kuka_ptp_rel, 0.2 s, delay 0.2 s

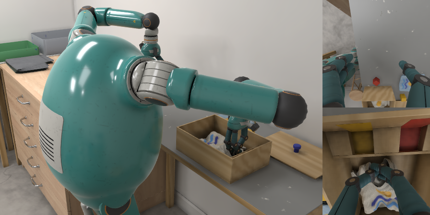R joints 64 68 -67 122 77 -82 -112, 364 -231 50, 1 -1 -100, -100 1 -1, 0, tips 0 0 144, 12 -5 144, -12 9 145. L joints 80 84 -61 129 -79 89 59, 340 263 197, 0 0 -100, 100 -8 0, 105, tips 0 62 146, 12 -60 147, -12 -61 147. Torso joints 487. Base. Camera -504 -937 677, 55 73 -40, 80 -60 1

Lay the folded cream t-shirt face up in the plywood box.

R: PTP_REL {A1 -0.72, A2 -0.47, A3 -0.52, A4 -0.29, A5 -1.09, A6 0.58, A7 0.12}
L: GRIP(105.9)
